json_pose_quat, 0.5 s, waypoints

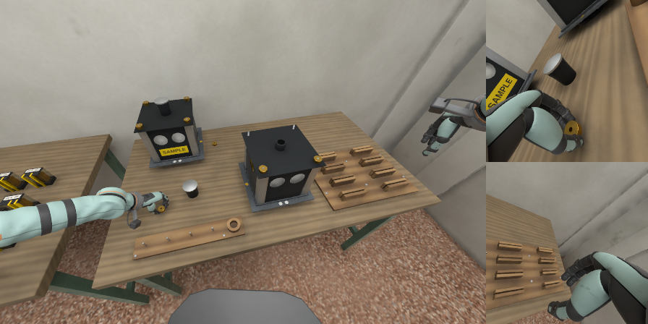R 442 -416 1122, 0 0 -100, 82 -57 0, 36, tips 12 15 104, 17 64 105, 4 64 105. L 441 331 775, 0 0 -100, -86 50 0, 18, tips 13 -22 105, 18 -54 105, 3 -52 106. Base. Head 2 42. Camera 127 3 1395, 67 2 -74, 3 -100 0
{"right": {"position": [0.442, -0.416, 1.122], "rotation": [0.001, -0.886, -0.463, -0.002], "gripper": 0.036, "thumb": [0.012, 0.015, 0.104], "index": [0.017, 0.064, 0.105], "middle": [0.004, 0.064, 0.105]}, "left": {"position": [0.441, 0.331, 0.775], "rotation": [0.002, -0.498, 0.867, 0.001], "gripper": 0.018, "thumb": [0.013, -0.022, 0.105], "index": [0.018, -0.054, 0.105], "middle": [0.003, -0.052, 0.106]}, "base": [0.000, 0.000, 0.000], "head": [0.033, 0.730]}

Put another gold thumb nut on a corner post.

{"right": {"position": [0.443, -0.416, 1.122], "rotation": [0.001, -0.887, -0.461, -0.001], "index": [0.018, 0.063, 0.105], "middle": [0.003, 0.064, 0.105]}, "left": {"position": [0.442, 0.329, 0.833], "rotation": [0.001, -0.494, 0.869, 0.000], "gripper": 0.001, "thumb": [0.015, -0.039, 0.100], "index": [0.017, -0.041, 0.102], "middle": [0.004, -0.047, 0.104]}, "base": [0.000, 0.000, 0.001], "head": [0.035, 0.729]}
